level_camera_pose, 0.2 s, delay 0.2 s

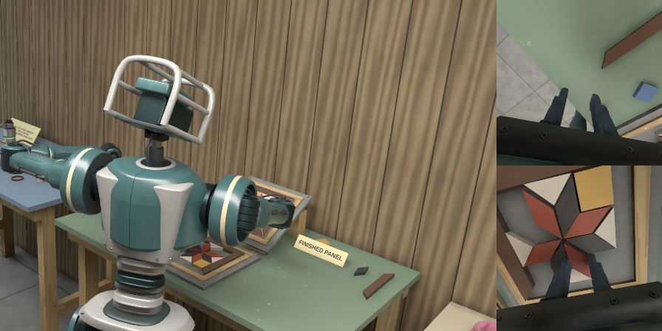R -126 887 1742, 0 100 0, -62 0 -79, 29. L -413 826 1846, 0 100 0, 100 0 4, 36. Base. Camera 923, 2 32 95, 100 -8 0
R468722686500600500438500421029 L397707712500600500600500504036 B500500500

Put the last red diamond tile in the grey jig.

R468722686500600500438500421044
